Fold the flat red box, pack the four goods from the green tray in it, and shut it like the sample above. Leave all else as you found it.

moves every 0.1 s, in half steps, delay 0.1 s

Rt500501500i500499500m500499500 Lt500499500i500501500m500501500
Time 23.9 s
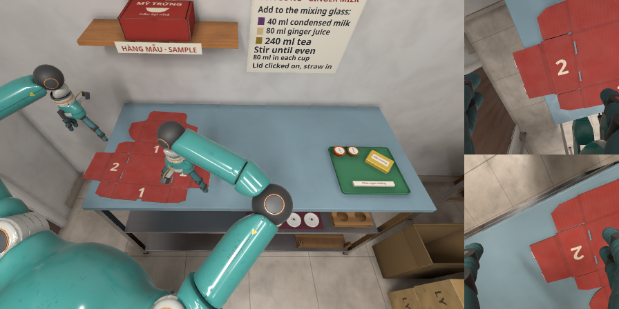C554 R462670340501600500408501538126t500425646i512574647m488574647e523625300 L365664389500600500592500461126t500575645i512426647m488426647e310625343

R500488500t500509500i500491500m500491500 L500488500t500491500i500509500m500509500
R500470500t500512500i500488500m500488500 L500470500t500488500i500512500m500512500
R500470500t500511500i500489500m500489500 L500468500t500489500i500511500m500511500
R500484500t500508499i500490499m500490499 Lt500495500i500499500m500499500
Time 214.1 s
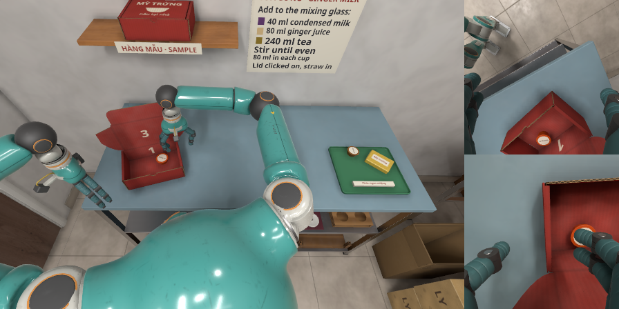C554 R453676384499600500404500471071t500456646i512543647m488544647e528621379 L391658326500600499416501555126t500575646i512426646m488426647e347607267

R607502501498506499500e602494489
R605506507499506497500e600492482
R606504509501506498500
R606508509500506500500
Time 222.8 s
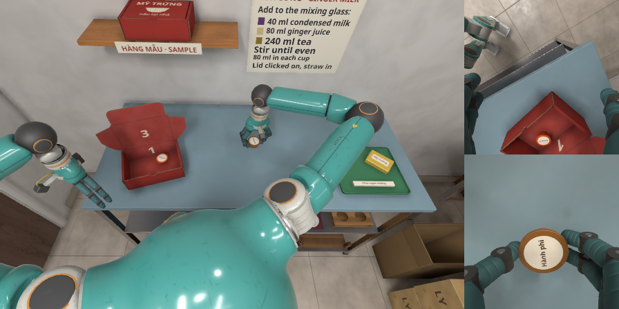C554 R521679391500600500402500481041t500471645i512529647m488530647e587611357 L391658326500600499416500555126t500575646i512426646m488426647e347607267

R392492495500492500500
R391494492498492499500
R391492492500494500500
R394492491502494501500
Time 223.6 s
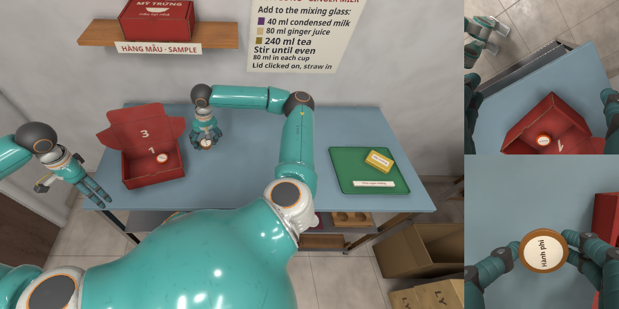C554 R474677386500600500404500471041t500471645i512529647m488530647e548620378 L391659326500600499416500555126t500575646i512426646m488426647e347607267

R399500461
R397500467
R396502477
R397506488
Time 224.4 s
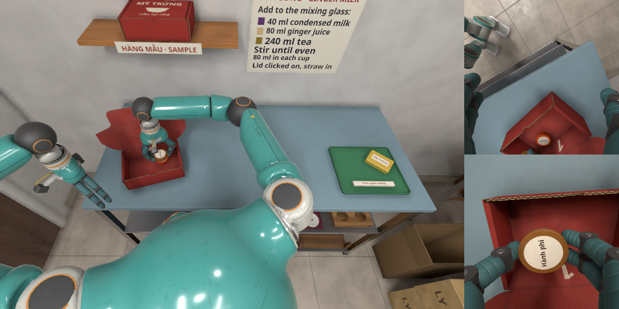C554 R432683375500600500404500471041t500471645i512529647m488530647e506625375 L391659326500600499416500555126t500575646i512426646m488426647e347607267

R503552499e498520499
R502550494
R503550490
R504550489
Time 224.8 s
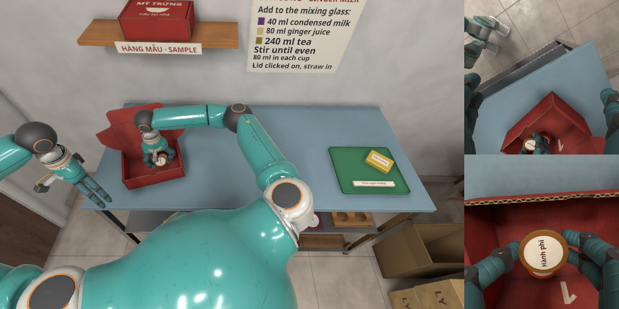C554 R431695375500600500404500471041t500471645i512529647m488530647e505631375 L391658326500600499416500555126t500575646i512426646m488426647e347607267

R502538494
R501526498
R500512500
hold
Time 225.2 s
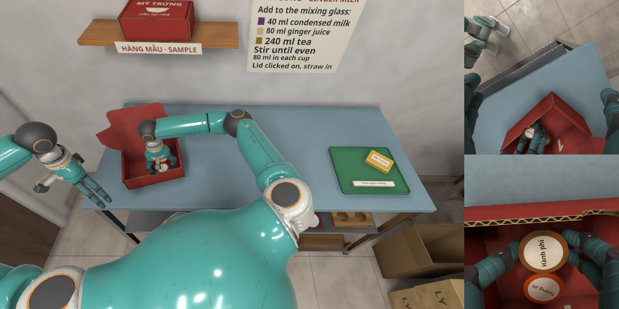C554 R431703373499600500404499471041t500471645i512529647m488530647e505636374 L391658326500600499416500555126t500575646i512426646m488426647e347607267

hold
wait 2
R500502500t500504499i500496499m500496499
Rt500499500i500499500m500499500
Rt500498500i500502500m500502500
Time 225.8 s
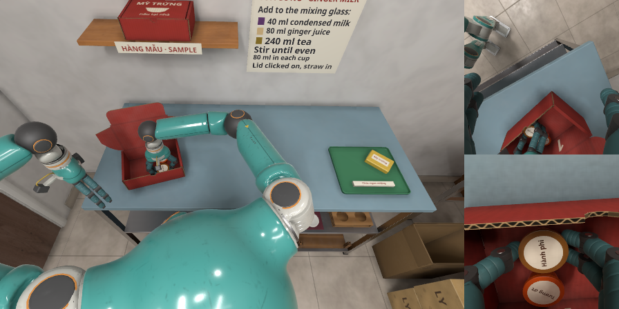C554 R431704373499600500404499471042t500471645i512529647m488530647e505636374 L391658326500600499416500555126t500575646i512426646m488426647e347607267

Rt500498500i500503500m500503500
Rt500497500i500505500m500504500
Rt500492500i500508500m500508500
Rt500491500i500508500
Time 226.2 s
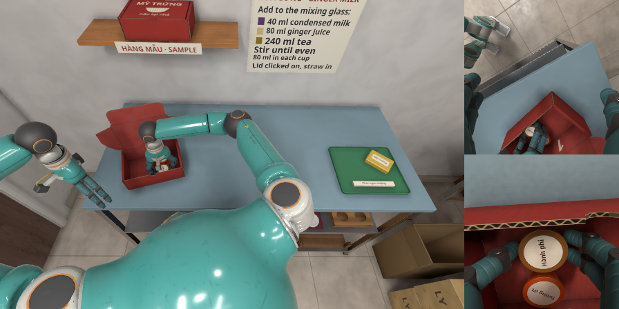C554 R431704373499600500404499471048t500467645i512532647m488533647e505636374 L391658326500600499416500555126t500575646i512426646m488426647e347607267

hold
hold
hold
R500454500m500501500
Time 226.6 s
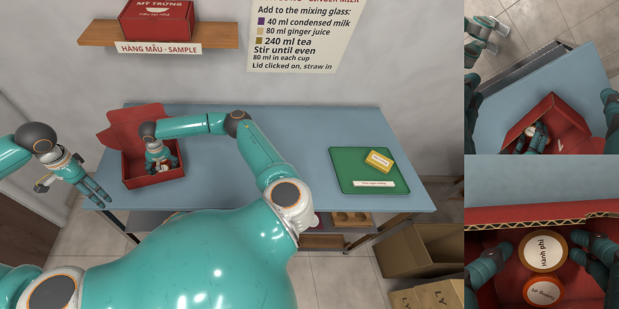C554 R431704373499600500404499471062t500460645i512539647m488539647e505636374 L391658326500600499416500555126t500575646i512426646m488426647e347607267

R502406501
R513390504501502498500
R522406505e518444508
R515444505498502499500
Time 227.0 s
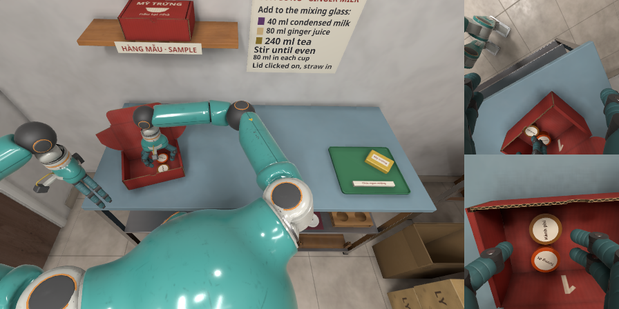C554 R433685374500600501404500472063t500459645i512539647m488539647e507628375 L391658326500600499416500555126t500575646i512426646m488426647e347607267

R506482502
hold
hold
hold
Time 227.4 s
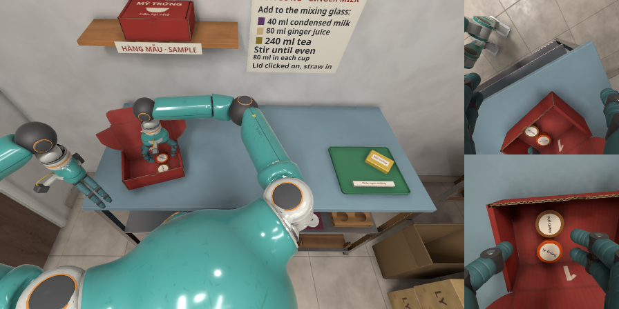C554 R434681374500600500404500472063t500459645i512539647m488539647e509623376 L391659326500600499416501555126t500575646i512426646m488426647e347607267

hold
R542486512500506500500t500492500i500509500m500509500
R584474525500512500500t500483500i500517500m500517500
R603476531500516500500i500516500m500516500
R605486528500518500500t500489500i500511500
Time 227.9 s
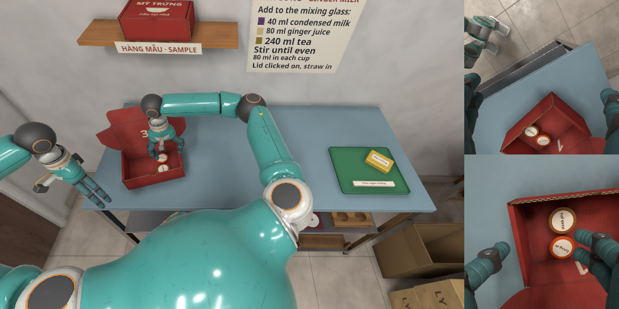C554 R443678377500600500403500477076t500453646i512546647m488546647e518622378 L391659326500600499416501555126t500575646i512426646m488426647e347607267

R603492525500520500500e602486502
R607496520498524499500e605484494
R608500512498530499500m500501500
R609502508501536498500
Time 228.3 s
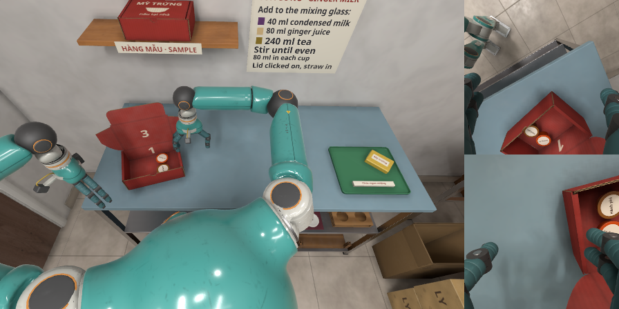C554 R466676383499600500400499492097t500442646i512556647m488556647e541619379 L391659326500600499416501554126t500575646i512426646m488426647e347607267

R608504505501538498500
R606508503498538499500
R607508501498540499500
R609506502500540500500
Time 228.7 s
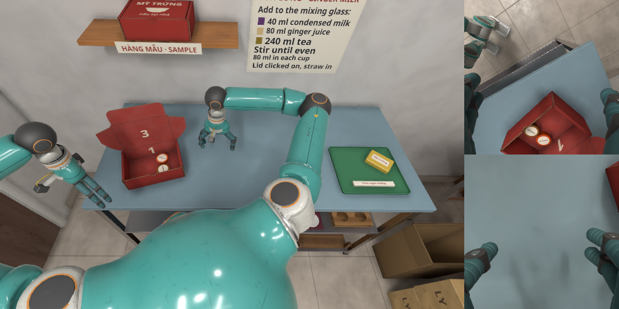C554 R490677384500600500402500521097t500442646i512557647m488557647e564617373 L391658326500600499416501555126t500575646i512426646m488426647e347607267

R609506502500538500500
R608508503498538499500
R608508503498540499500
R608506503500540500500
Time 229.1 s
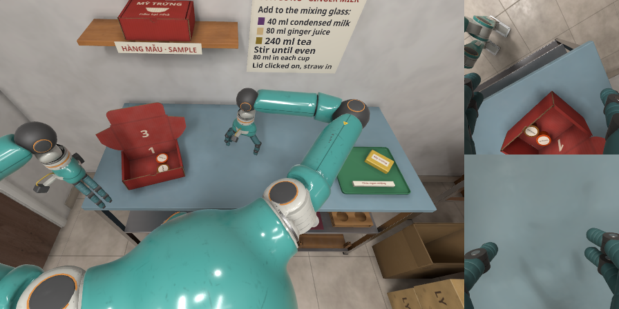C554 R515678385500600500413500549097t500442646i512557647m488557647e585612359 L391658326500600499416501555126t500575646i512426646m488426647e347607267

R609506502500540500500
R609508502500538500500
R609508502500538500500
R608506503501538498500
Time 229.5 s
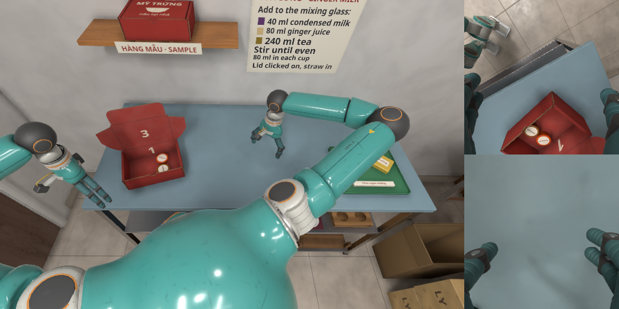C554 R539680385499600500432499573097t500442646i512557647m488557647e597603342 L391658326500600499416501555126t500575646i512426646m488426647e347607267

R608506503499540497500
R609506502498540499500e515476446
R609506502500538500500
R608506503500538500500
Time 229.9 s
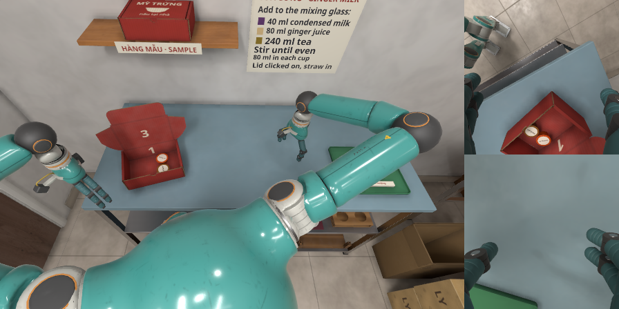C554 R563681386500600500457500590097t500442646i512557647m488557647e602595328 L391659326500600499416501555126t500575646i512426646m488426647e347607267

R609508502500540500500
R609508502501540498500
R609506502501538498500
R609508502500538500500
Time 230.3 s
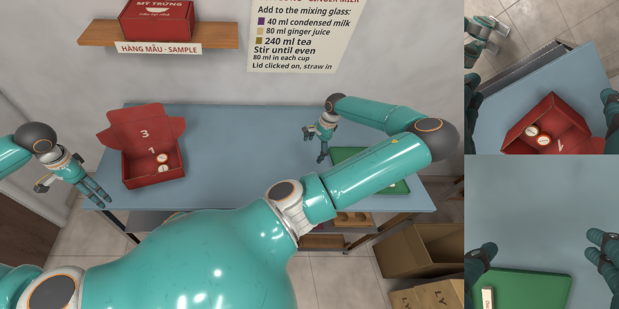C554 R587683386500600500486500599097t500442646i512557647m488557647e603591321 L391658326500600499416501555126t500575646i512426646m488426647e347607267

R609508502500540500500
R611508502501540498500
R609506502501540498500
R607506501500538500500
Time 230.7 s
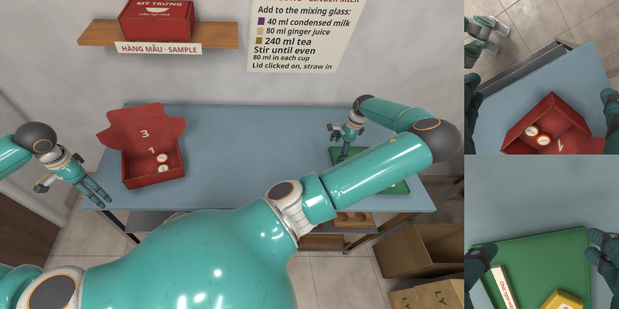C554 R611684387499600500517500599097t500442646i512557647m488557647e603592321 L391658326500600499416501555126t500575646i512426646m488426647e347607267

R609508502498538499500
R609508502499540497500
R607508501501540498500
R603506500501538498500
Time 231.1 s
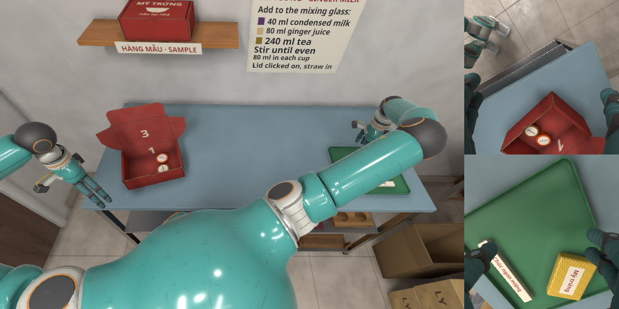C554 R635686387499600499545501589097t500442646i512557647m488557647e603597328 L391658326500600499416500555126t500575646i512426646m488426647e347607267

R584504500501530498500
R560502503501520498500
R533500502501510498500
R512500502
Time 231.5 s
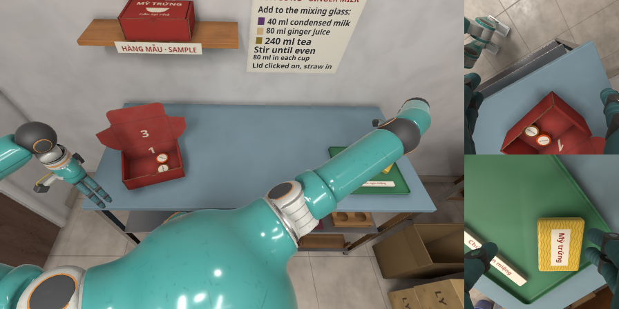C554 R653687388499600500564501577097t500442646i512557647m488557647e601608338 L391658326500600499416500555126t500575646i512426646m488426647e347607267

hold
hold
hold
B498496500
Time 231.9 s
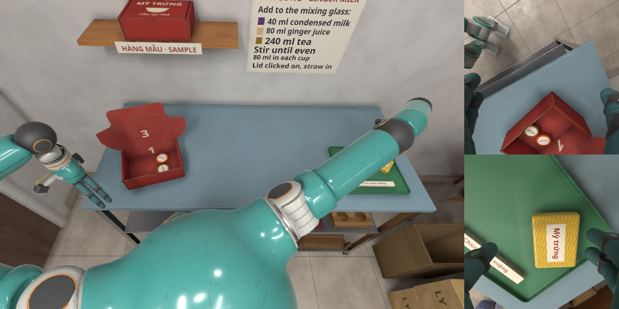C554 R654687388500600500565500576097t500442646i512557647m488557647e601610339 L391658326500600499416500555126t500575646i512426646m488426647e347607267

B495488500
B492482500
B492481500
B494487500
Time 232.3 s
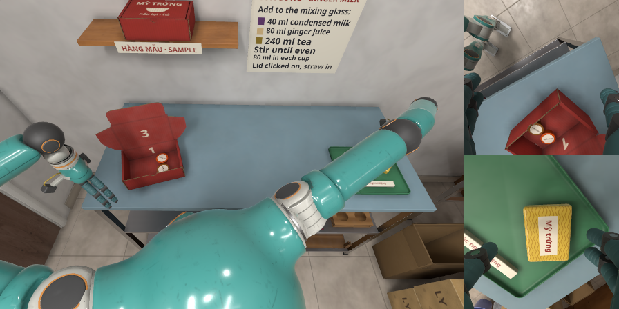C554 R661687388500600500565500576097t500442646i512557647m488557647e606610339 L397658326500600499416501555126t500575646i512426646m488426647e352607267

hold
hold
hold
hold
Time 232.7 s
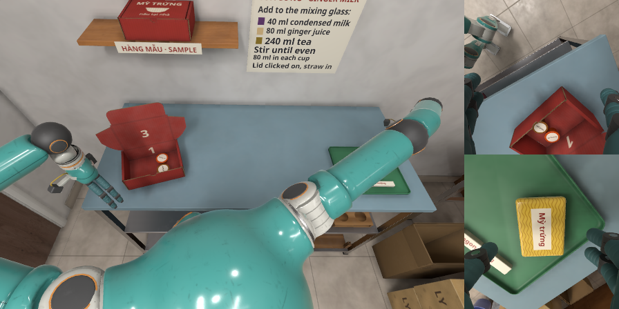C554 R663687388500600500565500576097t500442646i512557647m488557647e609610339 L399659326500600499416501555126t500575646i512426646m488426647e355607267

hold
hold
hold
hold
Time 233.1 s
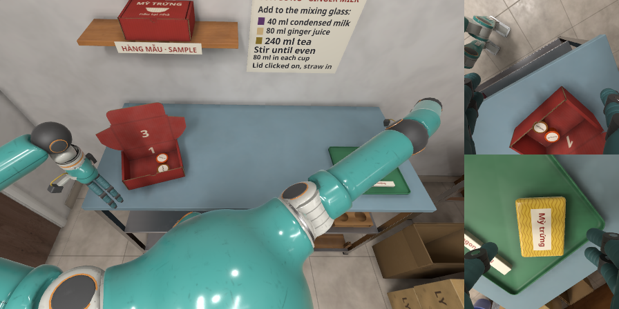C554 R663687388500600500565500576097t500442646i512557647m488557647e609610339 L399658326500600499416500555126t500575646i512426646m488426647e355607267

hold
R502526501
R501550503500502500500
R499560504
